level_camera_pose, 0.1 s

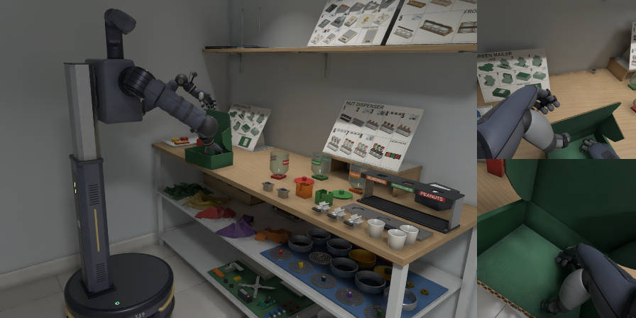R -144 555 1986, -14 99 9, 66 2 76, 74, tips 15 2 124, 21 93 125, 4 90 124, -13 93 121, -28 94 108. L -161 271 2111, 39 82 -42, -72 -1 -69, 53, tips 15 -13 124, 21 -80 125, 4 -81 125, -12 -81 122, -28 -82 109. Base. Camera 1354, 1 26 97, 100 -2 0
R464639746486599509566502576074t500500500i500500500m500500500r500500500l500500500 L460568778539582458428499431053t500500500i500500500m500500500r500500500l500500500 B500500500

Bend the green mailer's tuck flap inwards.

R464641746484598507566506575078m499509503 L464572775539582458428499431045t500496500i500504500m500504500r500503500l500502500
